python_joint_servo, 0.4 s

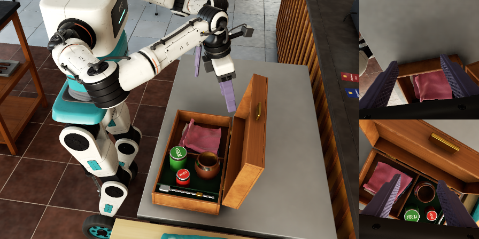R joints 114 54 -96 99 97 -90 31, 514 -276 300, 25 3 -97, 24 -97 3, 67. L joints 63 20 -55 96 -105 102 146, 451 24 157, -5 -28 -96, 99 -16 -1, 77. Torso joints 387. Base. Camera 451 -1074 973, -7 72 -69, 99 10 0
right.servo_j([1.984, 0.946, -1.676, 1.731, 1.690, -1.562, 0.540])
right.gripper.move(0.067)
left.servo_j([1.091, 0.345, -0.955, 1.671, -1.837, 1.778, 2.550])
left.gripper.move(0.077)
torso.move(0.387)
base.move(0.000, 0.000, 0.000)

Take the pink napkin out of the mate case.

right.servo_j([1.940, 1.028, -1.651, 1.903, 1.760, -1.594, 0.351])
right.gripper.move(0.061)
left.servo_j([1.135, 0.243, -1.041, 1.646, -1.893, 1.803, 2.657])
left.gripper.move(0.064)
